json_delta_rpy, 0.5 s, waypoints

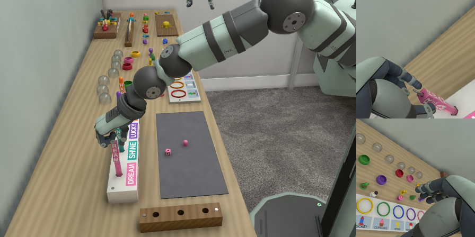R 546 -265 331, 0 0 -100, 97 -26 0, 81, tips 13 -10 103, 18 89 104, 3 90 105, -11 90 102. L 650 399 148, 5 -13 -99, -92 -38 0, 15, tips 13 -20 104, 13 -59 105, 5 -36 62, -8 -34 56. Base. Camera 361 940 600, 19 -82 -54, -98 -22 -1

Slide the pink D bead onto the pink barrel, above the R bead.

{"right": {"position": {"x": 0.1, "y": 0.1, "z": -0.1}}, "left": {"position": {"x": -5.0, "y": -8.7, "z": 40.5}, "thumb": {"thumb_x": 0.4, "thumb_y": -0.2, "thumb_z": 0.0}, "index": {"index_x": -0.4, "index_y": 0.5, "index_z": -0.2}, "middle": {"middle_x": -0.1, "middle_y": -0.1, "middle_z": 0.2}, "ring": {"ring_x": 0.0, "ring_y": 0.0, "ring_z": 0.1}}, "base": {"forward": 0.1, "left": -0.1, "turn_left": -0.1}}
